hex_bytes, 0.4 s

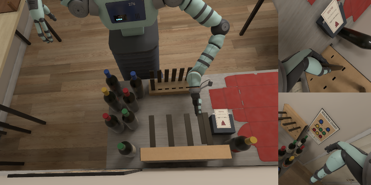R -374 453 461, 0 100 0, 2 0 -100, 81, tips 13 -10 103, 18 89 104, 3 90 105. L 211 939 261, -1 -25 -97, -2 -97 25, 5, tips 13 -31 105, 17 -49 105, 4 -49 106. Base. Camera 1140, -11 91 39, 99 12 0

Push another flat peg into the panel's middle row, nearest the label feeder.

8018058018008008000008008008008008008008008008008047DE897800800800FFF800800800800800800800800800800800800
